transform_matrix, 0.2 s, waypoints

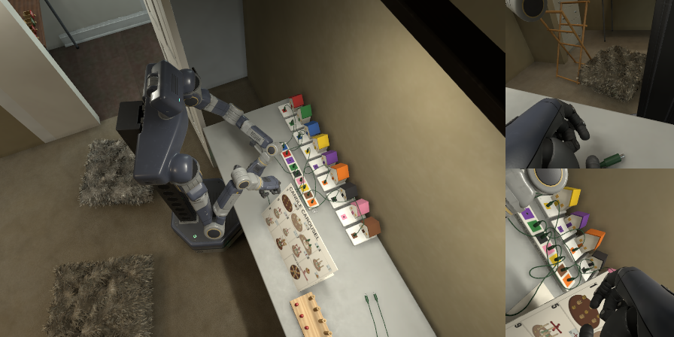R 422 -216 261, 17 -30 -94, 86 51 0, 11, tips 18 28 106, 17 66 108, 6 43 74, -10 40 66, -21 39 60. L 303 -10 62, -40 25 -88, 53 85 0, 11, tips 17 -29 106, 17 -66 108, 7 -44 74, -10 -40 66, -22 -39 60. Base. Camera 348 -755 1607, 0 45 -89, 100 -6 -3
right matrix: -0.477 0.861 0.173 0.422 0.808 0.508 -0.299 -0.216 -0.345 -0.002 -0.938 0.261; gripper: 0.011; thumb: 0.018 0.028 0.106; index: 0.017 0.066 0.108; middle: 0.006 0.043 0.074; ring: -0.010 0.040 0.066; little: -0.021 0.039 0.060
left matrix: -0.746 0.534 -0.397 0.303 0.472 0.845 0.251 -0.010 0.470 0.000 -0.883 0.062; gripper: 0.011; thumb: 0.017 -0.029 0.106; index: 0.017 -0.066 0.108; middle: 0.007 -0.044 0.074; ring: -0.010 -0.040 0.066; little: -0.022 -0.039 0.060
base: 0.000 0.000 0.000

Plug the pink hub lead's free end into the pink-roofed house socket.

right matrix: -0.478 0.861 0.175 0.422 0.807 0.509 -0.300 -0.216 -0.348 -0.002 -0.938 0.261; thumb: 0.018 0.029 0.106; index: 0.017 0.065 0.108; middle: 0.006 0.044 0.074
left matrix: -0.749 0.528 -0.401 0.285 0.465 0.850 0.248 0.001 0.471 0.000 -0.882 0.029; middle: 0.006 -0.044 0.074; little: -0.021 -0.039 0.059
